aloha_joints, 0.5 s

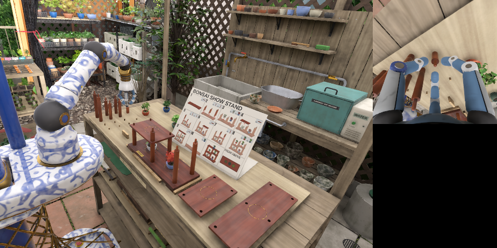R joints -35 51 7 64 -7 64 102, 527 368 85, 1 -1 -100, 50 -86 1, 32, tips 0 -24 146, 20 12 146, -21 12 146. Torso joints 580. Base. Camera -54 -847 640, 60 66 -46, 77 -64 8
[-0.610, 0.895, 0.118, 1.124, -0.118, 1.121, 1.778, 0.22, 0.000, -0.024, 0.146, 0.020, 0.012, 0.146, -0.021, 0.012, 0.146, 0.580, 0.000, 0.000, 0.000]

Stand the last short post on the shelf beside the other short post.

[-0.612, 0.933, 0.112, 1.147, -0.119, 1.060, 1.779, 0.11, 0.000, -0.015, 0.147, 0.013, 0.008, 0.146, -0.014, 0.008, 0.146, 0.580, 0.000, 0.000, 0.000]
